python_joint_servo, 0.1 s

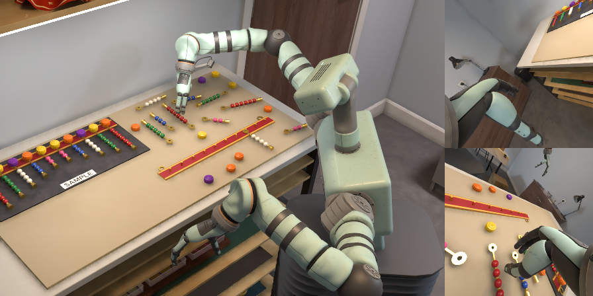R joints 116 88 -105 77 -58 87 75, 556 -364 78, 0 0 -100, 15 99 0, 33, tips 13 17 105, 18 62 105, 3 62 106. L joints 137 111 -96 123 115 -97 87, 476 373 182, 0 0 -100, -96 -29 0, 81, tips 13 10 103, 18 -89 104, 3 -90 105. Torso joints 133. Base. Camera 485 1325 1227, -3 -79 -61, -100 -3 9
right.servo_j([2.023, 1.529, -1.840, 1.350, -1.011, 1.521, 1.301])
right.gripper.move(0.033)
right.move_thumb(0.013, 0.017, 0.105)
right.move_index(0.018, 0.062, 0.105)
right.move_middle(0.003, 0.062, 0.106)
left.servo_j([2.383, 1.937, -1.667, 2.149, 2.007, -1.701, 1.511])
left.gripper.move(0.081)
left.move_thumb(0.013, 0.010, 0.103)
left.move_index(0.018, -0.089, 0.104)
left.move_middle(0.003, -0.090, 0.105)
torso.move(0.133)
base.move(0.000, 0.000, 0.000)

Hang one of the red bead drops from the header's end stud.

right.servo_j([2.049, 1.607, -1.881, 1.442, -0.982, 1.278, 1.636])
right.move_index(0.017, 0.061, 0.105)
left.servo_j([2.384, 1.937, -1.666, 2.149, 2.009, -1.704, 1.512])
